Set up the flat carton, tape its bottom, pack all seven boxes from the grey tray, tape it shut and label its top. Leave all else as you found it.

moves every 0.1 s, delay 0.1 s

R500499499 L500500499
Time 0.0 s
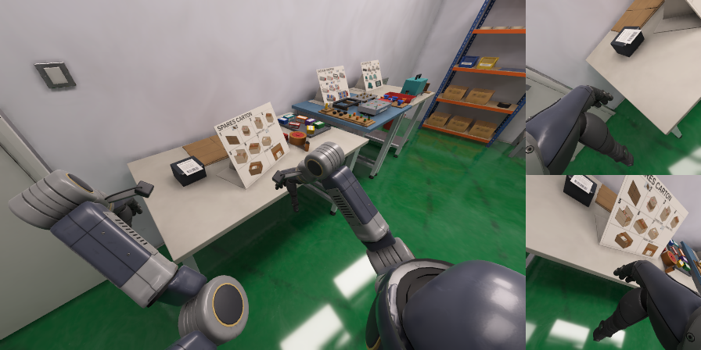C537 R520608364500600500460500592096t515488623i521606624m504606625r487607622l472604602e578608307 L416599327500600500540500408096t515512623i521394624m504394625r487393622l472396602e478594278 E476537

E510505
E534517
L499499498 E561530
E577537
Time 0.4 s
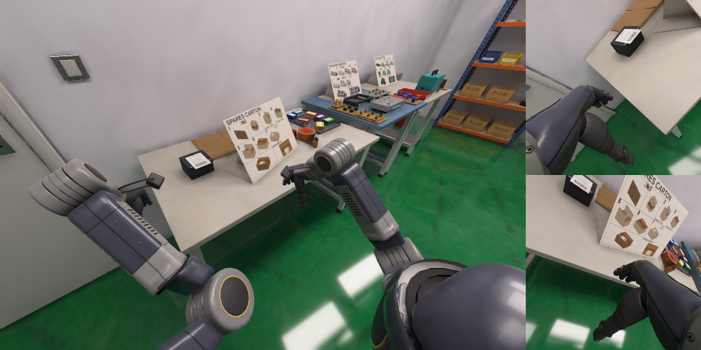C539 R530607363500600500467500595096t515488623i521606624m504606625r487607622l472604602e584607302 L423598334500600500533500405096t515512623i521394624m504394625r487393622l472396602e482593280 E481539

E570534
hold
hold
hold
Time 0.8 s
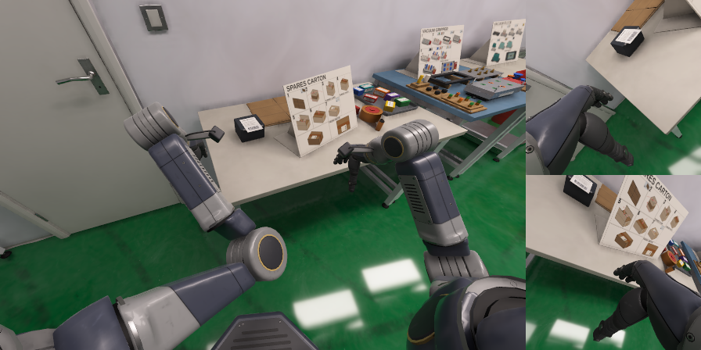C547 R565604351500600500494500600096t515488623i521606624m504606625r487607622l472604602e600604278 L454596352500600500506500400096t515512623i521394624m504394625r487393622l472396602e497590284 E496547

hold
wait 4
L500498501501500500500
L502494503502501499500
L504489506504502499500e496500504
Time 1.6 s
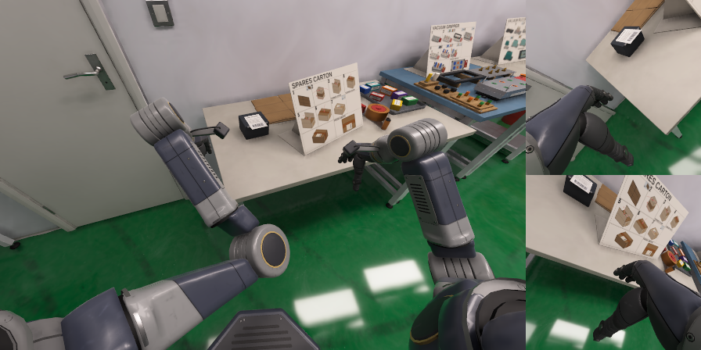C547 R566604350500600500495500600096t515488623i521606624m504606625r487607622l472604602e601604277 L456595353500600500505500400096t515512623i521394624m504394625r487393622l472396602e497590284 E497547

L506484509506503499500e494502506
L509479512508504499500e493501507
L511474514509505499500e492499509
R499499499 L514469515511507499500e490499510
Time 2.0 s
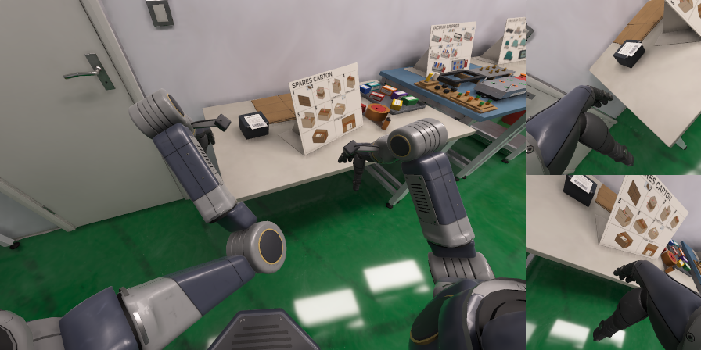C547 R566604350500600500495500600096t515488623i521606624m504606625r487607622l472604602e601604277 L459588357501600508501508400096t515512623i521394624m504394625r487393622l472396602e495590286 E497547

L518466516512508498500e488499511
L521464515512509498500e487499512
L524462512512511499500e485499514
L528461510512512500500e483499514
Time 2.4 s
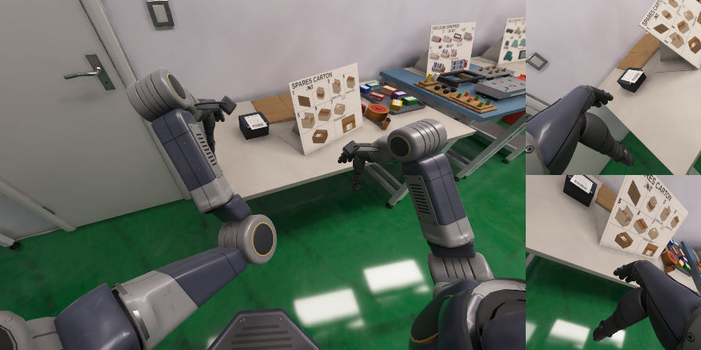C547 R566604350500600500495500600096t515488623i521606624m504606625r487607622l472604602e601604277 L467574365505597524489525404096t515512623i521394624m504394625r487393622l472396602e491589291 E497547

L531462507511513500500e481499514
L534466503510515501500e479498515
L537471500509516502500e477499515
L539477496506517503500e476498515
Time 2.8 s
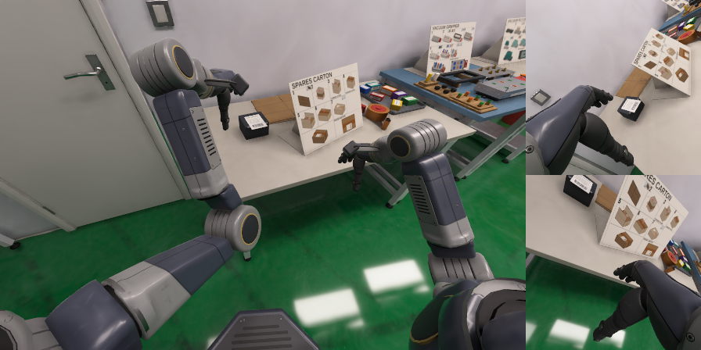C547 R566604350500600500495500600096t515488623i521606624m504606625r487607622l472604602e601604277 L481558369510592538470539413096t515512623i521394624m504394625r487393622l472396602e483589298 E497547

L540485493504517504500e474497514
L539495490501517506500e471497514
L536505487498517507500e470497513
L532515485494516508500e470496512
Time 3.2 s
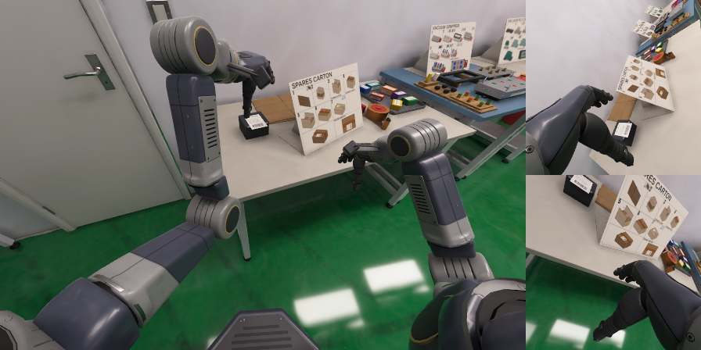C547 R566604350500600500495500600096t515488623i521606624m504606625r487607622l472604602e601604277 L499551367513590541447541426096t515512623i521394624m504394625r487393622l472396602e471587304 E497547

L528524484491515508500e469496510
L521532484488513509500e467495509
L513537483485510509500e466493508
L504538483483505508500e466491507
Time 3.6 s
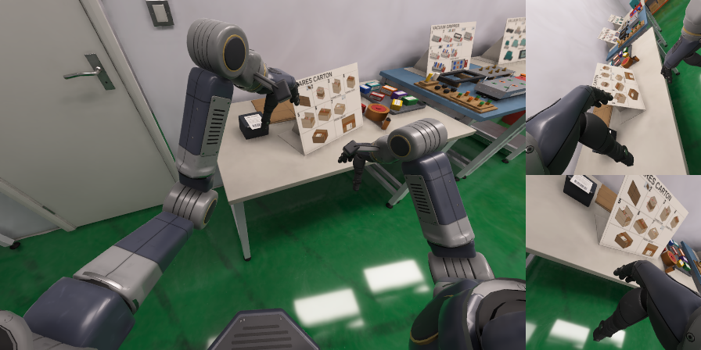C547 R566604350500600500495500600096t515488623i521606624m504606625r487607622l472604602e601604277 L511561360507596527427523436096t515512623i521394624m504394625r487393622l472396602e458585309 E497547

L496535483481499506500e465488506
L487529485481491505500e464484505
L480521488482482504500e465476505
L477513491484475503500e467474503
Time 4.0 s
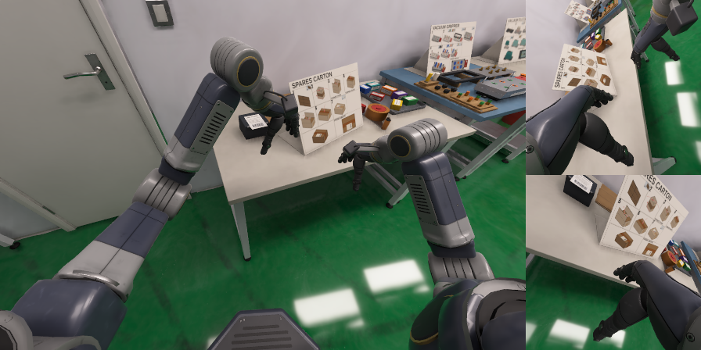C547 R566604350500600500495500600096t515488623i521606624m504606625r487607622l472604602e601604277 L510577352496600500427497432096t515512623i521394624m504394625r487393622l472396602e443579311 E497547

L475507494487472503500e471473501
L475504496491472503500e473474499
L476502497493472502500e477475498
L476502498495472502500e480476497
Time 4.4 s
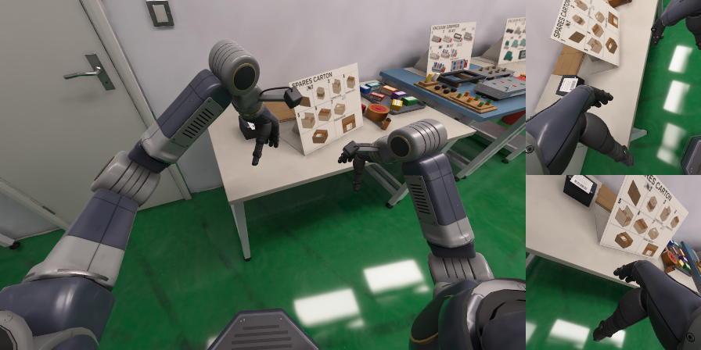C547 R566604350500600500495500600096t515488623i521606624m504606625r487607622l472604602e601604277 L500582349496598478459479411096t515512623i521394624m504394625r487393622l472396602e430568312 E497547

L476501500497473502500e482478496
L477501500498475502500e484479495
L478501500499476502500e486483495
L479502500499478502500e488485495
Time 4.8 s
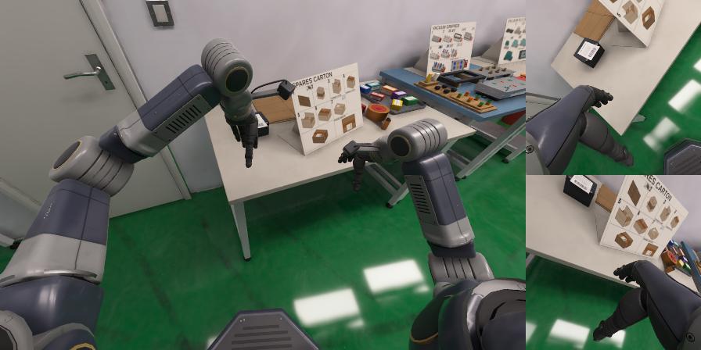C547 R566604350500600500495500600096t515488623i521606624m504606625r487607622l472604602e601605276 L490583349503596473498473404096t515512623i521394624m504394625r487393622l472396602e421559310 E497547

L480502500500481502500e490484495
L482501500500483502500e491486495
L484500500501485501500e493490496
L487500500501488501500e494490496
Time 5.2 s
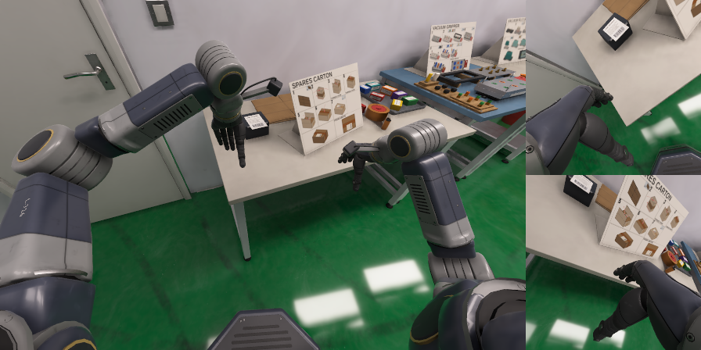C547 R566604350500600500495500600096t515488623i521606624m504606625r487607622l472604602e601604277 L482584349509596474528473408096t515512623i521394624m504394625r487393622l472396602e416551308 E497547

L489501499500491501500e496492497
L492500499500494501500e497496498
L496499499500496500500e498499499
L498500499
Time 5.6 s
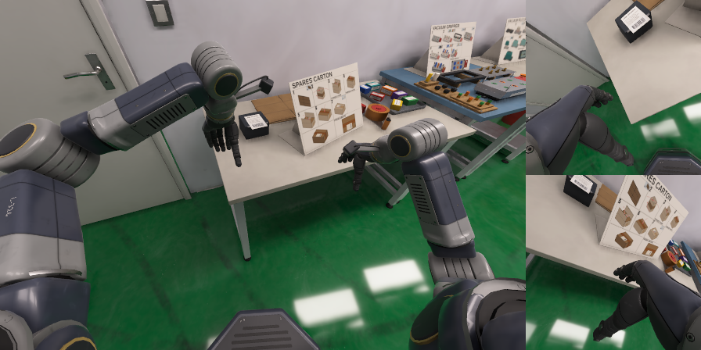C547 R566604350500600500495500600096t515488623i521606624m504606625r487607622l472604602e601604277 L478584350511596476541474413096t515512623i521394624m504394625r487393622l472396602e414548306 E497547

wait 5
L499499498
hold
hold
hold
R502499499500507500500t500508501i500492501m500492500r500492500l500494503 Lt500492501i500508501m500508500r500508500l500506503
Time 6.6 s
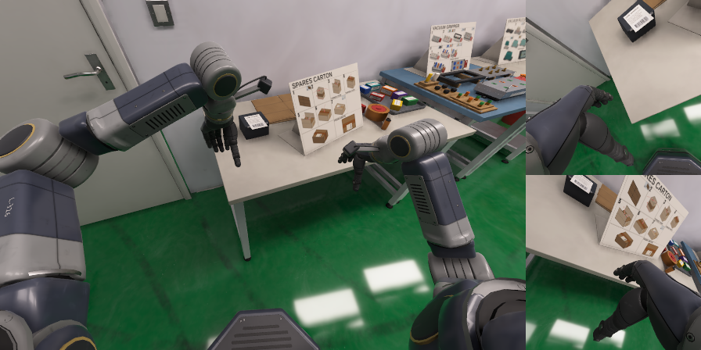C547 R566604350500600500495500600096t515488623i521606624m504606625r487607622l472604602e601604277 L477584350512596476543474414096t515512623i521394624m504394625r487393622l472396602e414548306 E497547

R504498500500513500500t500512501i500488501m500488500r500488500l500491505 Lt500489501i500512501m500512500r500512500l500509505
R505498500500515500500t500512501i500487501m500488500r500488500 Lt500488501i500513501m500512500r500512500
R505498500501515499500t500512500i500489500m500488500r500488500l501494503 Lt500488500i500511500m500512500r500512500l501506503
R505498500501516499500t500512500i500489500m500488500r500488500l501491503 Lt500488500i500511500m500512500r500512500l501509503
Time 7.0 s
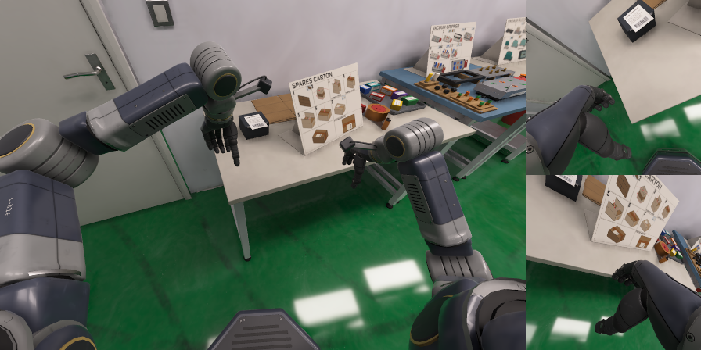C547 R568604350499600500510500599080t515499624i521594626m504595625r488595622l472597606e600604278 L477584350512596476543474414081t515501624i521406626m504405625r488404622l472403606e414548306 E497547

R505497500500515500500t500512500i500490500m500488500r500488500l501490502 Lt500488500i500510500m500512500r500512500l501510502
R503498500500509500500t500511500i500490500m500489500r500489500l500488501 Lt500488500i500511500m500512500r500512500l500511501
Ri500497500m500498500r500495500l499495499 Lt500489500i500512500m500512500r500512500l500512500
Rt500501500i500498500m500497500r500498500l499504498 Lt500490500i500511500m500511500r500511500l500512500
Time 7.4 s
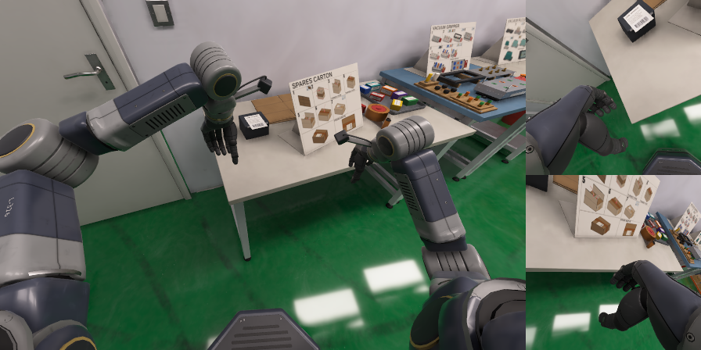C547 R570603351500600500530500595052t515513624i521581626m504581625r488581622l473583611e599603280 L477584350512596476543474414053t515487624i521420626m504420625r488419622l473416609e414548306 E497547

Rt500501500i500497500r500498500l500499499 Lt500492500i500506500m500505500r500505500l500505500
Rt501512498i500491499m500494499l500497500 Lt500498500i500503500m500503500r500503500l500505500
Rt500502500i500498500m500498500l500497500 Lt500501500i500502500
R499499498l500498500 Lt500497499i500504499m500503499
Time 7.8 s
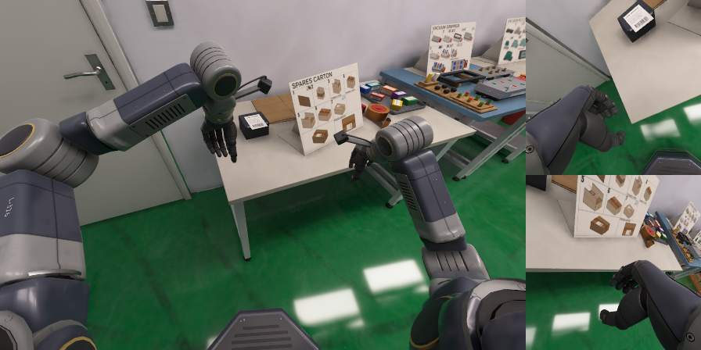C547 R570603351500600500530500595043t515518624i521575625m504577625r488577622l473581609e599603280 L477584350512596476543474414033t515477625i521430626m504429625r488429622l473426609e414548306 E497547

Rl500499500 Lt500498500i500500499m500501500
R499499498 Li500499500
hold
hold
hold
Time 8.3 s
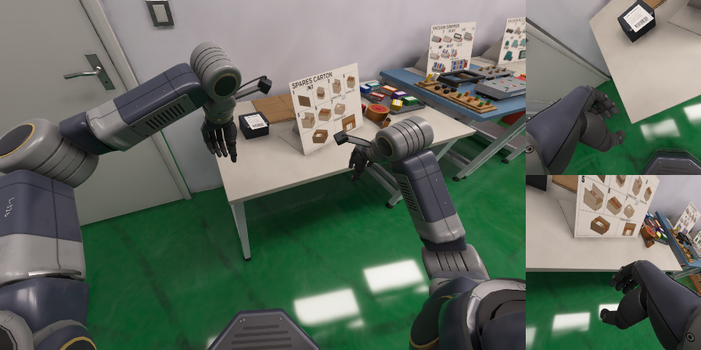C547 R570603350500600500530500595043t515518624i521576626m504576625r488577622l472579609e599604280 L477584350512596476543474414030t515476624i521431625m504431625r488430622l473428609e414548306 E497547

R499497499 L500497499
R499491499e502490501 L500491499e501492500
R500484499e502482500 L499484499e500484500
R500477499e501477501 L499477499e501479500
R500474499e500476504 L499474498e501478500
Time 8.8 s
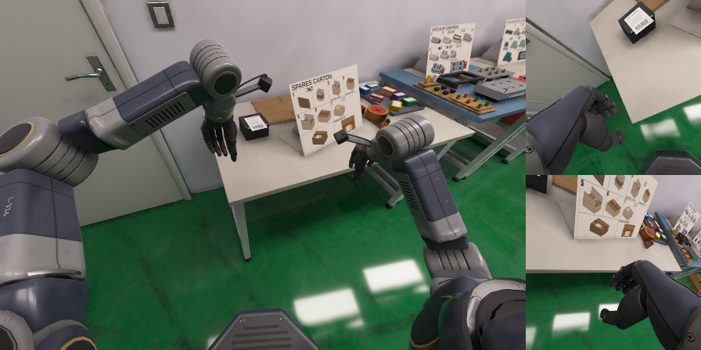C547 R570602350500600500530500595043t515518624i521576626m504576625r488577622l472579609e600603280 L477583350512596476543474414030t515476624i521431625m504431625r488430622l473428609e414548306 E497547

R500476499e500478503 L500477499e501479500
R499480499e499480501 L500481499e501481501
R499479499e499479501 L500479499e501480501
R499479499e499479501 L499478499e501480500
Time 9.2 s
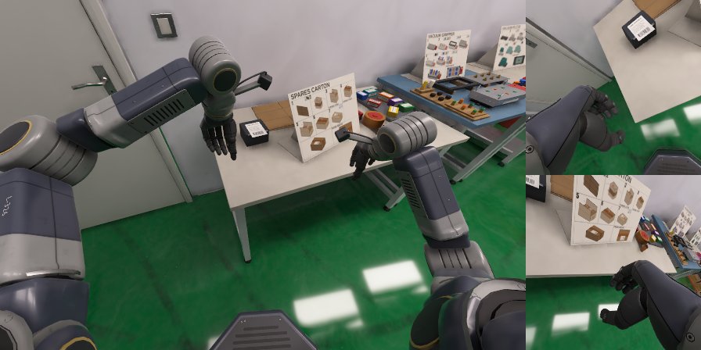C547 R570601350500600500530500595044t515518624i521576626m504576625r488577622l472579609e600602281 L477582350512596476543474414030t515476624i521431625m504431625r488430622l473428609e414547306 E497547

R499480499e499480501 L499480499e500481500
R499482499e499481500 L499482498e500482500
R500485499e499483497 L499486498e500483500
Re499490497 L499493499
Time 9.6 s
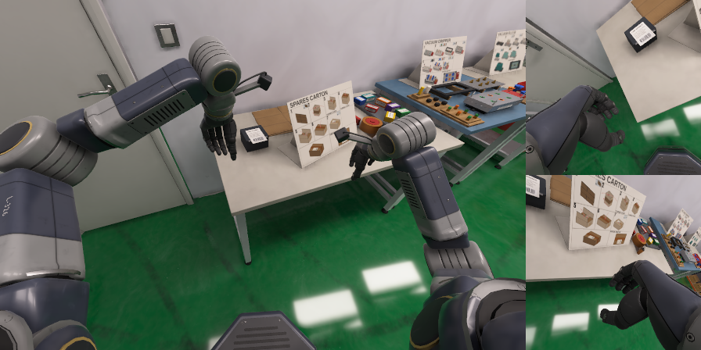C547 R570601351500600500530500595044t515518624i521576626m504576625r488577622l472579609e600602281 L477582349512596476543474414030t515476624i521431625m504431625r488430622l473428609e414547306 E497547

hold
hold
hold
L500498499
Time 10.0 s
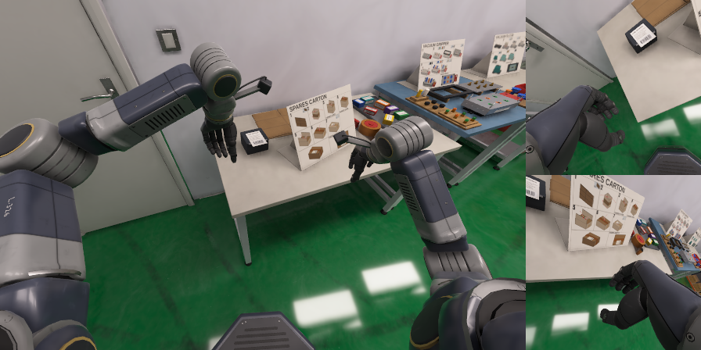C547 R570603351500600500530500595044t515518624i521576626m504576625r488577622l472579609e600603280 L477584350512596476543474414030t515476624i521431625m504431625r488430622l473428609e413548306 E497547

hold
B502498500
B506494501
B511489502
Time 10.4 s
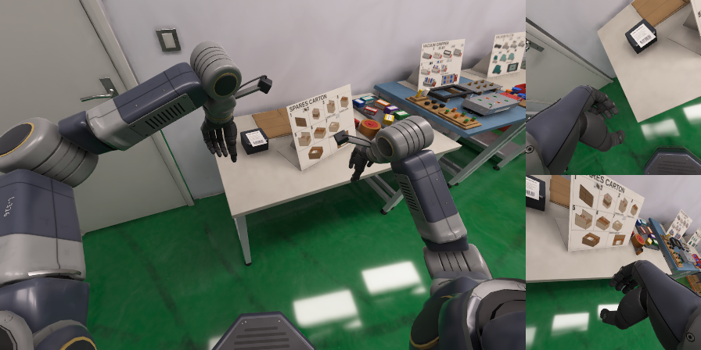C547 R570603351500600500530500595044t515518624i521576626m504576625r488577622l472579609e600603280 L477584350512596476543474413030t515476624i521431625m504431625r488430622l473428609e414548306 E497547

B516484502
B521479503
R501500500 B525474504
B529470504
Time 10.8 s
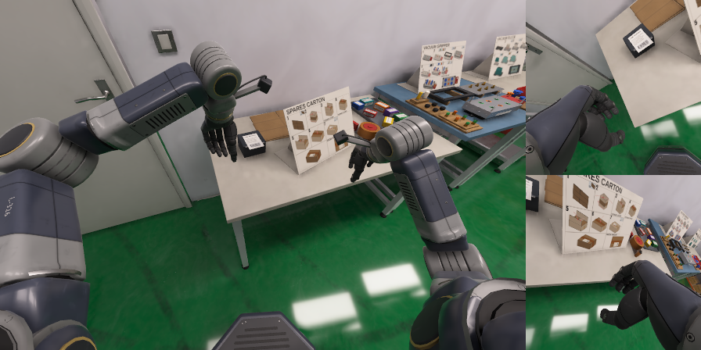C547 R570603351500600500530500595044t515518624i521576626m504576625r488577622l472579609e600603281 L477584350512596476543474414030t515476624i521431625m504431625r488430622l473428609e414548307 E497547

B533467505
B536464506
B539460506
B543457506
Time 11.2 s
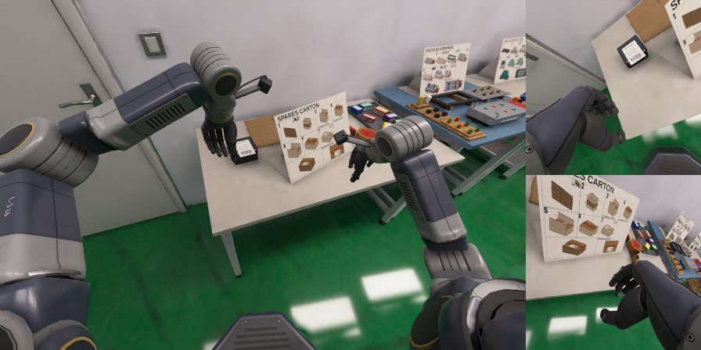C547 R570603351500600500530500595044t515518624i521576626m504576625r488577622l472579609e600603281 L477584350512596476543474414030t515476624i521431625m504431625r488430622l473428609e414548307 E497547

B546455506
B547453507
B548451507
B550450508
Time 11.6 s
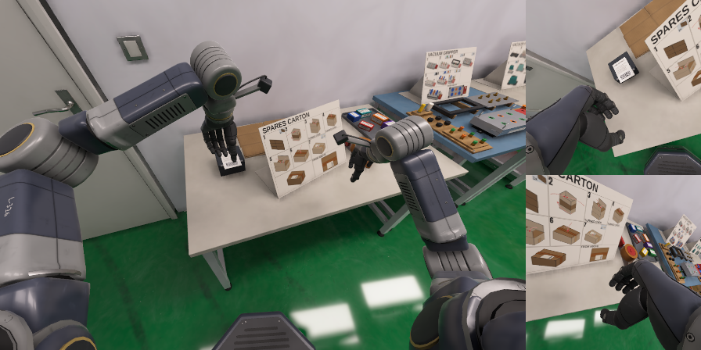C547 R570603351500600500530500595044t515518624i521576626m504576625r488577622l472579609e600603280 L477584350512596476543474414030t515476624i521431625m504431625r488430622l473428609e414548306 E497547

B551449508
B551448508
B551449507
B550450507
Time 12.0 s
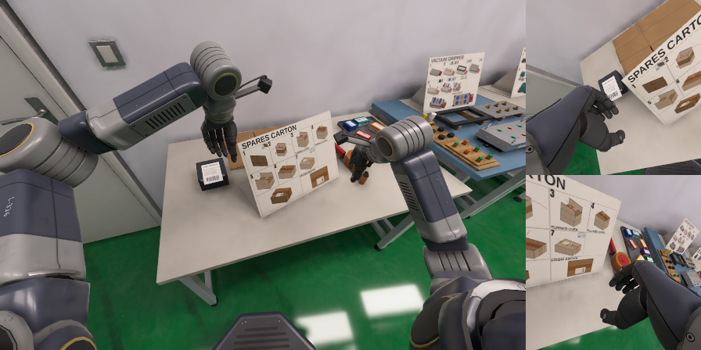C547 R570603351500600500530500595044t515518624i521576626m504576625r488577622l472579609e600603280 L477584350512596476543474414030t515476624i521431625m504431625r488430622l473428609e414548306 E497547

B549451507
B548452507
B546454507
B543457507
